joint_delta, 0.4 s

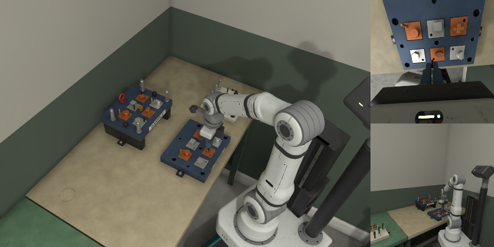R joints 95 -5 133 -1 52 -26, 33 -317 114, -1 0 -100, -93 -38 1, 5. Torso joints 422. Base. Camera 651 253 1142, -44 -51 -74, -79 61 4

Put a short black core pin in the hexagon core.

R458493552504457539495 B500500500
